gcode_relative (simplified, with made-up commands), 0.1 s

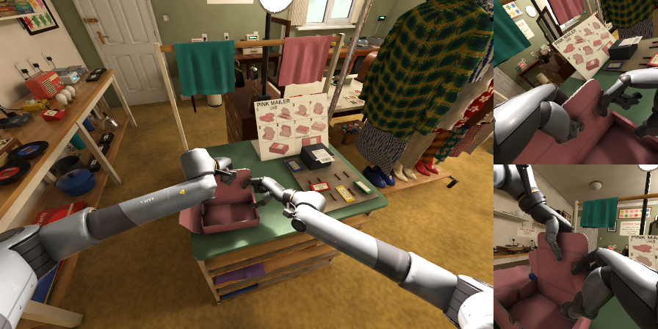R 549 -63 911, 18 72 -67, 84 25 49, 37, tips 17 8 123, 27 79 125, 6 44 75, -13 40 67. L 584 11 957, 3 -16 -99, -96 26 -7, 0, tips 19 -38 122, 24 -53 124, 6 -48 123, -12 -44 119. Base. Head -6 43. Camera 130 -9 1455, 73 -7 -68, -10 -100 0

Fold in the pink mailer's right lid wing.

T1 G91 G1 X0.0 Y0.0 Z0.0 A0.0 B0.0 C0.0 S39.8
T1 M100 (index) 0.4 1.1 0.0
T2 G91 G1 X0.0 Y0.0 Z0.0 A-0.1 B0.1 C-0.1 S0.0
